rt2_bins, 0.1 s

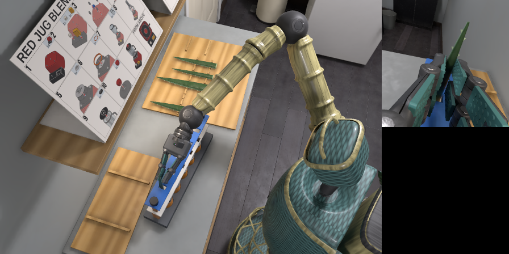R 517 274 1084, -17 93 -34, 98 18 1, 12. Base. Camera 145 605 2223, 31 -41 -86, -80 -60 0

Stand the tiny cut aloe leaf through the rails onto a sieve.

0 128 128 127 119 126 128 230 128 128 128
